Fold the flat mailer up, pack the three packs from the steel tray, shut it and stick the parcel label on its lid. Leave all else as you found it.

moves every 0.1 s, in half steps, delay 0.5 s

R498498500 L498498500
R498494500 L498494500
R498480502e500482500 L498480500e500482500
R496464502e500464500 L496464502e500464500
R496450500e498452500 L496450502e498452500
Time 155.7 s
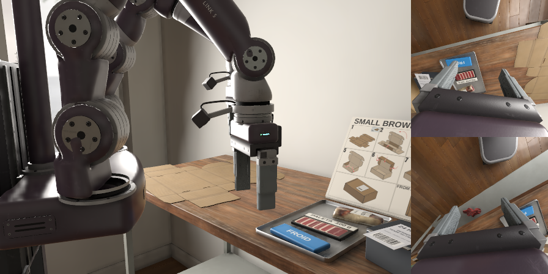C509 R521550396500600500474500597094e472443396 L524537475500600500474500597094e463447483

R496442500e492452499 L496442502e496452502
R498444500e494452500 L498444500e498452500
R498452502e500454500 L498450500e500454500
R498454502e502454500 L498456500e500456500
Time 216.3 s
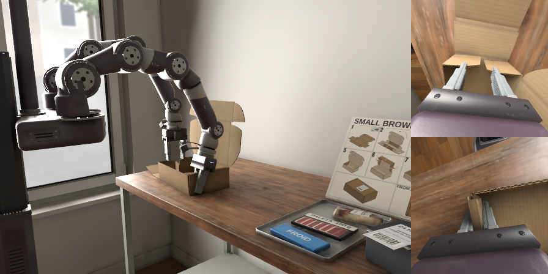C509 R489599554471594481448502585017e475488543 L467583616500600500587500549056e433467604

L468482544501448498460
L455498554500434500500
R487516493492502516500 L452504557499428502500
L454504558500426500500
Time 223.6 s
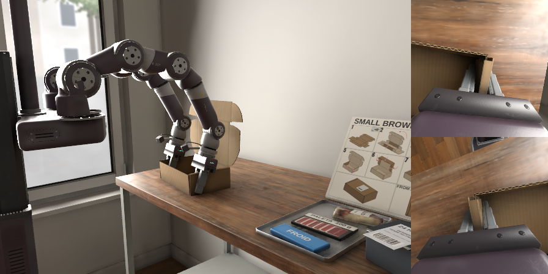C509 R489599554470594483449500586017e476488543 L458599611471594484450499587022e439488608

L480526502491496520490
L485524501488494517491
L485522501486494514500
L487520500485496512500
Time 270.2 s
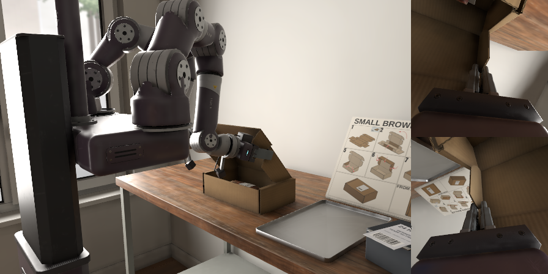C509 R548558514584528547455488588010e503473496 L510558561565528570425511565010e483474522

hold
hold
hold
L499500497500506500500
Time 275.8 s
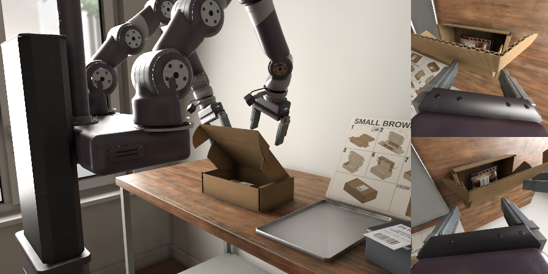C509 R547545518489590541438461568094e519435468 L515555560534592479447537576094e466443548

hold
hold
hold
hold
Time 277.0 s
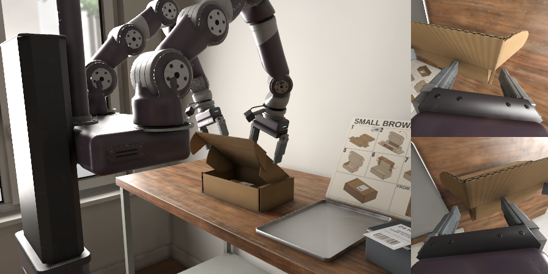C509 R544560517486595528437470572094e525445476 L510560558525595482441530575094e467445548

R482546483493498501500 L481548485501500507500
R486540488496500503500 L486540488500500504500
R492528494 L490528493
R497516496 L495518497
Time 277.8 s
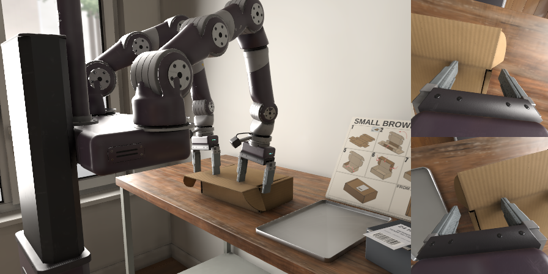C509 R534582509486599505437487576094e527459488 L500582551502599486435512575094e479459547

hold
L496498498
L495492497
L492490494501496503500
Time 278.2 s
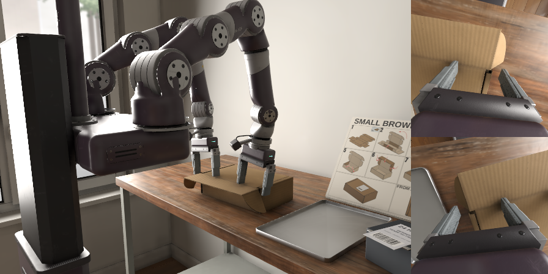C509 R534583509486599506437487576094e527461488 L500583551503599486435513575094e480460548

L490492490502494501500
L491502491
L497508496500498500500
L500512500
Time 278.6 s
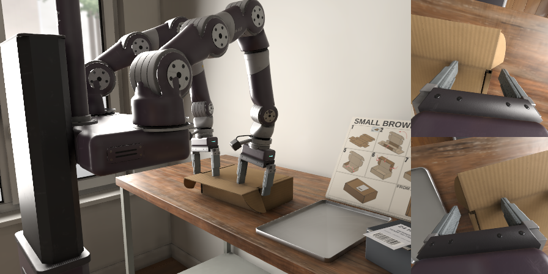C509 R534583509486599506437487576094e527461488 L500583551503599486435512575094e479460548

R498502499 L498512499
R496492498 L498512499500500500500
R496482498501500498500 L498512499498500499500
R495484497513498498500 L498514499495498497500
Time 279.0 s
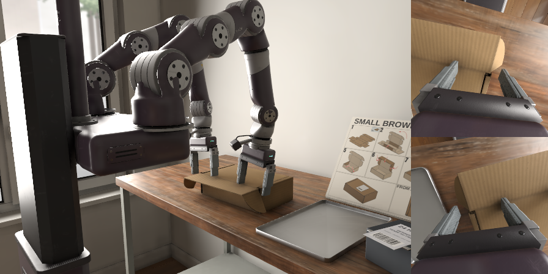C509 R534583509486599506437487576094e527461488 L498582549502599487433511574094e479459547

R490494493522496496500 L499516497494498494500
R490500490528496495500 L499516497490498493500
R488504489531496494500 L499518497489496492500
R488504489533496493500 L497518496488496489500
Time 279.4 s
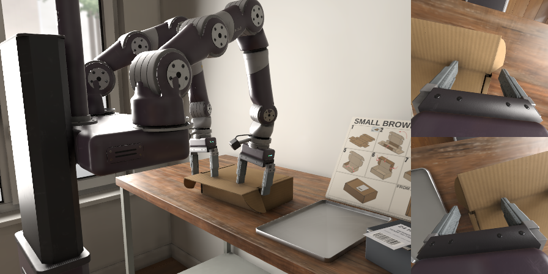C509 R534582509486599505437487576094e527460488 L498583549504599485434514574094e479460547

R486506488536496492500 L498518495488496489500
R486508488536496492500 L500518496488498489500
R489508492537494495500e492536443 L500518496488498489500e500520513
R496510498535492498500e512542456 L500518496488498489500e497526528
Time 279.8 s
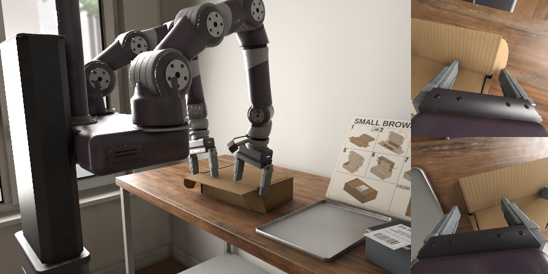C509 R532581507489597521434477572094e527458484 L499584549511597477435524572094e477461551

R504512505534490505500 L500518496486496488500
R507514508531490505500 L500518496488498489500
R505514507528490506500 L500516496488498489500
R498508508521492507500 L500516496488498489500
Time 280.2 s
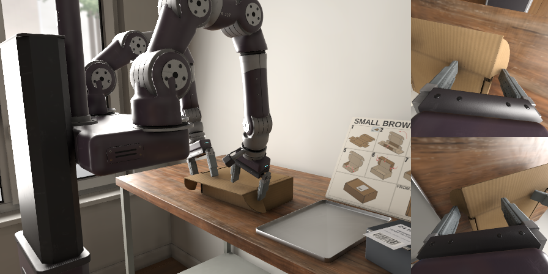C509 R530582506493589545431463562094e524462472 L499586549522592467437539567094e474466557

R491504509514494508500 L500516496487498491500
R489500508 L498514495492498494500
hold
R497500501502500501500
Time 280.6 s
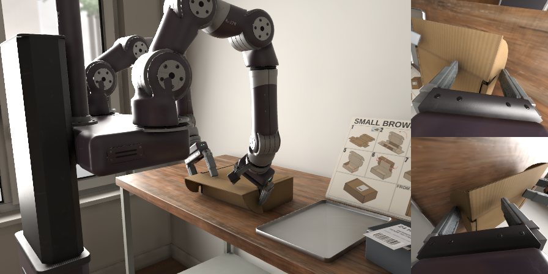C509 R531585507487576564428449547094e529472465 L500588548532584457442554561094e471471563

L501510494
hold
hold
R498498499 L498508495503500511500
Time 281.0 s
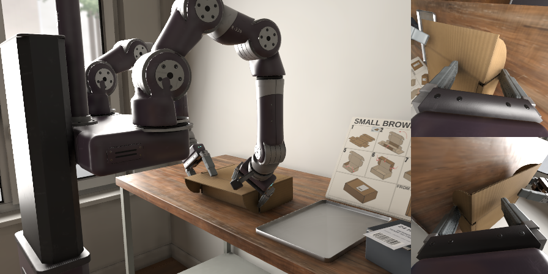C509 R530586508482570569429442540094e532477463 L500589548540577451446563556094e469476568

R498498495 L498504495504502518500
R494500490 L497504494496502525500
R488502489 L496504491486500526500
R487504491 L496506491481500526500
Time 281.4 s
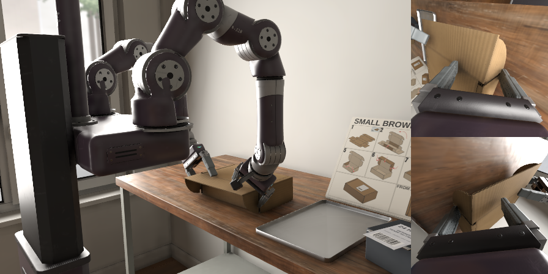C509 R530586508482569570429442540094e532478463 L500589548540577451446563556094e468476568

R489504492 L497506489481498522500
R490504497 L498510490485496510500
R493506501 L500512491491496500500
L501512494
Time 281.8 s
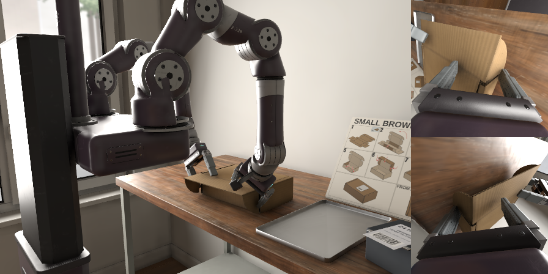C509 R529586507482569570429442539094e533478462 L499588548531580448440559555094e470475566

R498502499 L501510494501498503500
hold
hold
hold
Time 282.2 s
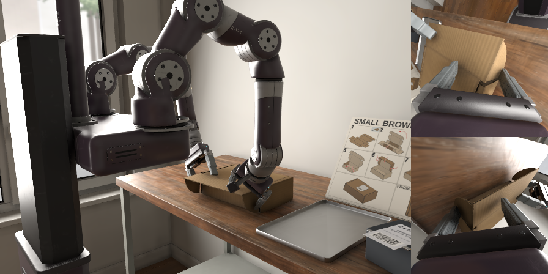C509 R527587506482569570429442539094e532478462 L498588547526574438435561546094e471479568

hold
hold
R503500499
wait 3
L500510496
R500502500 L500510496501500503500
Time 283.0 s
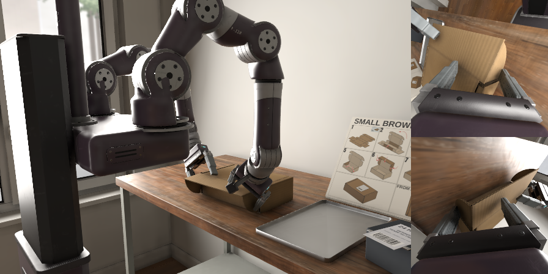C509 R527588506482569570429442539094e532479462 L498588547528572436436563544094e470480569

R500504500
R500506500 L500510496
R501508498 L500510496503500506500
R501508498
R499508497
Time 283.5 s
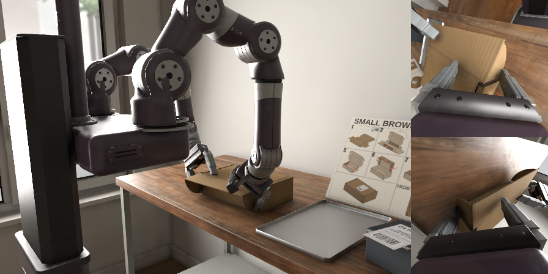C509 R527588506482569570429442539094e532479462 L498588547528572436436563544094e470480569

R499510497
R499510497
R499512497
hold
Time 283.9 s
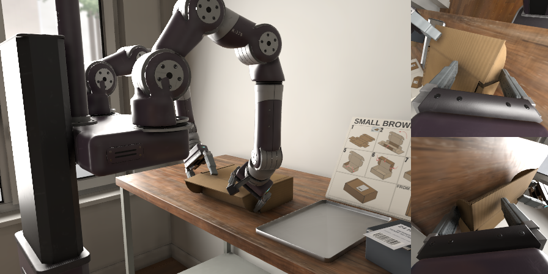C509 R527589507482569570429441539094e533480462 L499588547528571436437564543094e470481570

hold
hold
hold
hold
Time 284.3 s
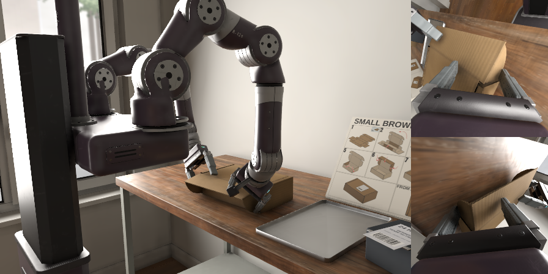C509 R527590506481568571429441539094e533481462 L498588546528571436437564543094e470481570

R502506496490506490500 L502494501522502510500
R501502494479512480500e451468515 L502480508540506515500
R500498491476514473500 L503468511547508514500
R497494489475516471500 L506460514547506505500
R495494488473518470500 L510458519545502488500
R497492489474518472500 L520456526542502473500
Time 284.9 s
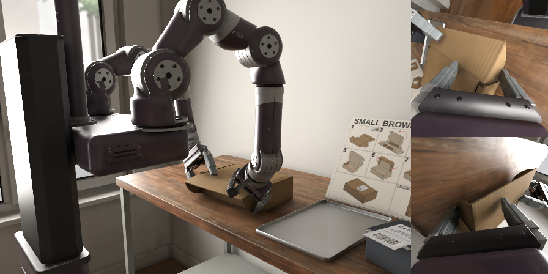C509 R527590506481568571429441539094e533482462 L498588546528571436437564543094e470481570

R498496492483512482500 L521458532542500464500
R497500496491504491500 L527460530540500463500
L543468525539500466500
L565476519534498471500
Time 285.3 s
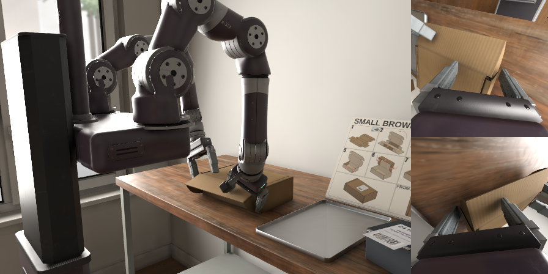C509 R528589505499579561426458553094e523475465 L500583549521589458435544562094e473465560

L587484510528496477500
L603490503525496484500
L609494499522496485500
R498504499498500499500 L610498498521498486500
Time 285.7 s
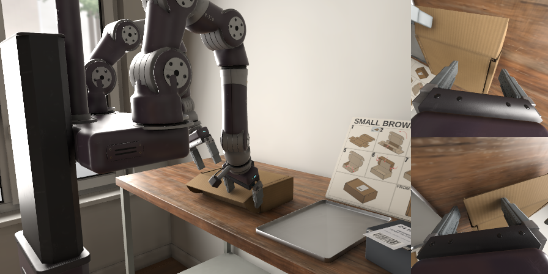C509 R528588504515585551427475563094e513470467 L504574555542590486445538574094e467455552

L609506499518498487500
L608514501515496490500
L606520502511496492500
L599524501508498493500
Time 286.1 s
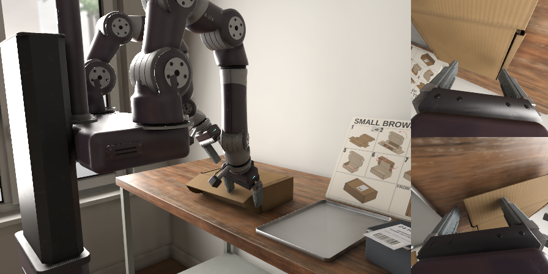C509 R528588504515585551427475563094e512470468 L521571557556583505449530581094e469458542

L571532499507498495500
L540538501
L516540500
R498504499497500496500 L504540500
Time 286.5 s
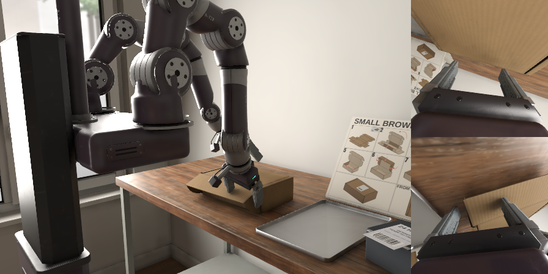C509 R528588504515585551427475563094e512470468 L543572557562577516449523583094e477467535

R504512502498504487500e494514520 L499526502e490538497
R510522507497510476500
R516526513499510472500e485538540
R521522516502508476500e495538538 Le504500502
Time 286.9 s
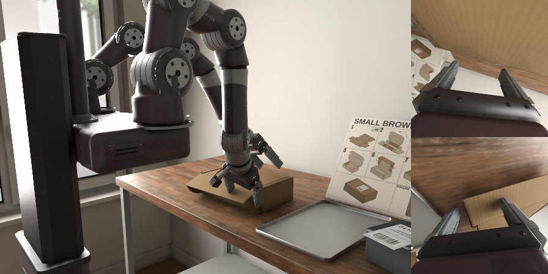C509 R528588504515585551427475563094e512470468 L559579557563574521449520583094e484479532

R524524519501506480500
R527522521501504485500
R529520522498502490500
R531510526500504491500
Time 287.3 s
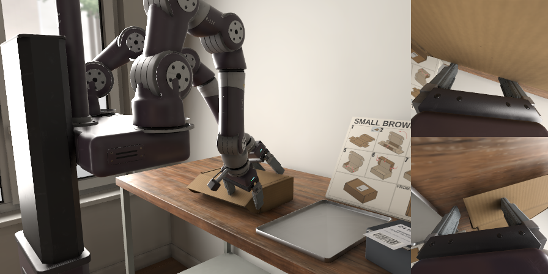C509 R529590504523583550427480566094e511473470 L560584558564574521449521583094e484486532

R528502524501504494500
R523498521
R524496519
R524494522
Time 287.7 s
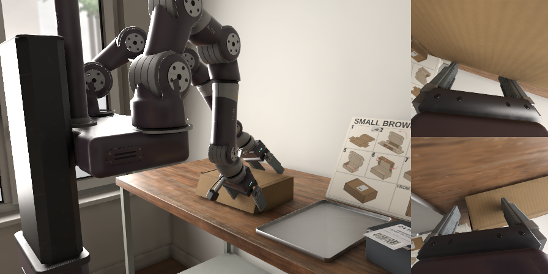C509 R532593507535578553427487567094e511480475 L560583558564573521448521583094e484485532

L488510489
R518492517
hold
hold
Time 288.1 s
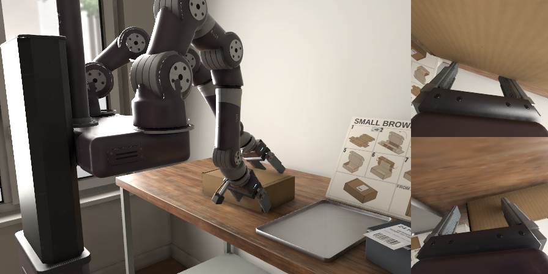C509 R535595510536577553426489566094e512482476 L561583559565573522448521583094e484485532

hold
R504492505 L492510494
R492490494504508497466 L498508499
R484488480 L500492500
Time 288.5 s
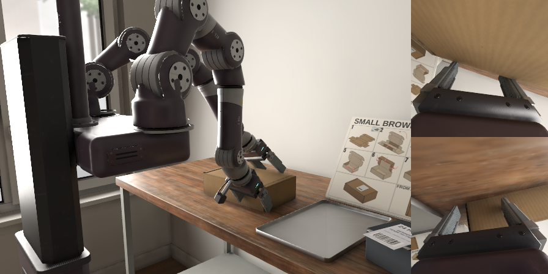C509 R536596511535578552425490566094e512482476 L561583559565572523447521582093e484486532

R480480469 L500470500
R500442462498502504500 L496446500
R523410453496504507480 L480440503500502500500
R545406442502512510500 L444446515496504498500
R560426435510522512500 L406454527494506499500
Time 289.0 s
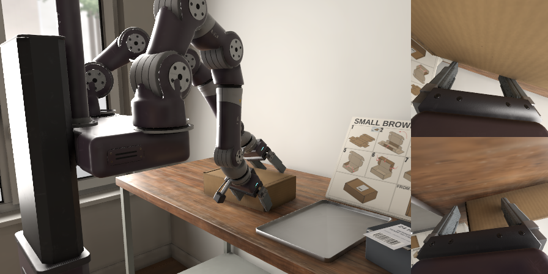C509 R536594511537576553426490567083e512482476 L561583559565573522448521583094e484486533

R576452425520534513500 L384458535492506498500
R587472415529546513500 L380462538492506498500
R580482402534552513500 L378464537489506499500
R569484392534552513500 L378466537489506499500
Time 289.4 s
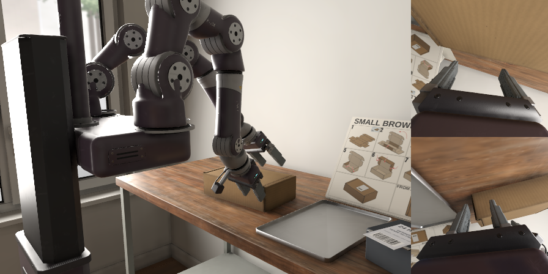C509 R536584503536578551428488568040e512470469 L560575560564574521449521583094e482478533

R553484381534552513500 L376472536486506501500
R538484373534552513500 L375478539480506503500
R525484373535554514500 L374484541477508506500
R517484375535556514500 L375488542476508507500
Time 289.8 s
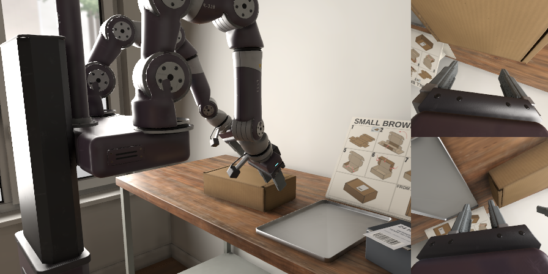C509 R551573488540575553446473580040e520461454 L539566567566573515453525584094e471463541

R508482375537558515500 L373488543473508508500
R503482377539560516500 L379488540476508507500
R503484379541562517500 L421494524484506505500
R511484379541562517500 L468498508
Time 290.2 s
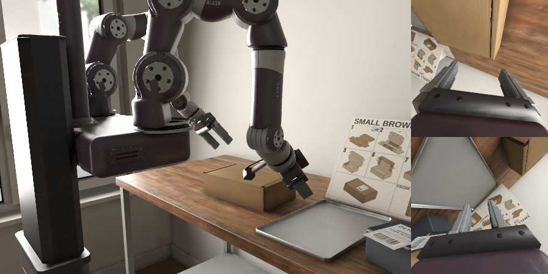C509 R564569461554566553486445582040e527463428 L510559575566575502457535583094e452451555

R518486378541562517500 L496500500
R520488386537558515500
R512492427524538511500
R504494471
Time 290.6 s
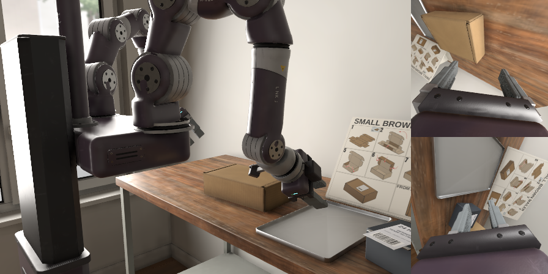C509 R565566439565560547519428566040e524463413 L488557583563577487460546579094e441449564

hold
hold
R498500499500500500500
hold
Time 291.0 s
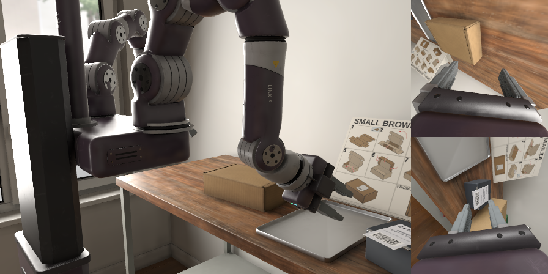C509 R569563415575557533550418528040e519462400 L484556584562577484460548578094e438449566

hold
hold
hold
R497498501 L499500502
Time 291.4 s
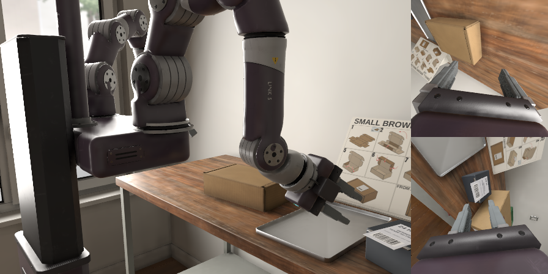C509 R569563412576557530553418522040e519461399 L484557584562577484460548578094e438449566

R496498503 L500500504
hold
hold
R498498499
hold
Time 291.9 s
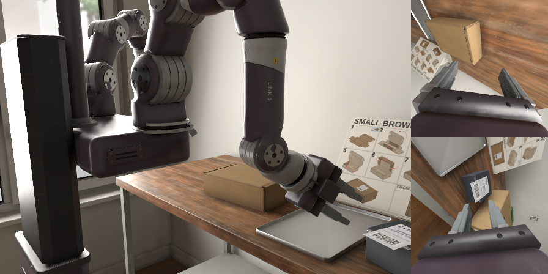C509 R569563412576557530553418522040e519461398 L484557584562577484460548578094e438449566

R510514503
R528546511500498500500
R543566516
R547566518500498500500
R545552517
R542538518
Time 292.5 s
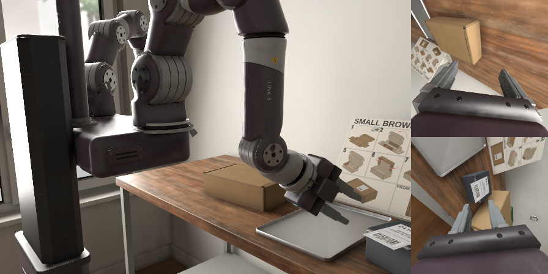C509 R569563412576557530553418522040e519461398 L485557585562577484460548578094e439450566

R537524515
R529512513
R524506511
R522504510
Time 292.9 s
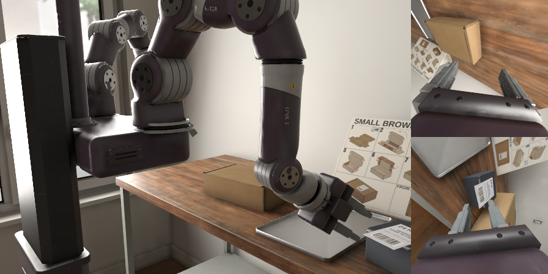C509 R577574415576557532553418522040e527473400 L485557584562577484460548578094e439450566

R517504507
hold
R500498500
hold
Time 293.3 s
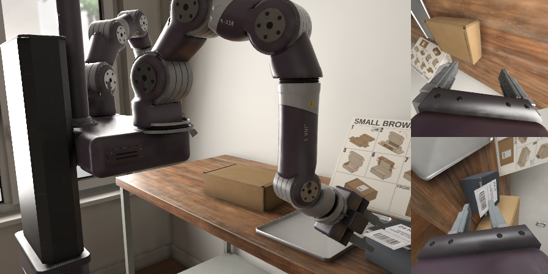C509 R585580418575557532553418522040e533479403 L485557585562577484460548578094e439450566

R497498501502500501460
hold
R498498499500500500500
hold
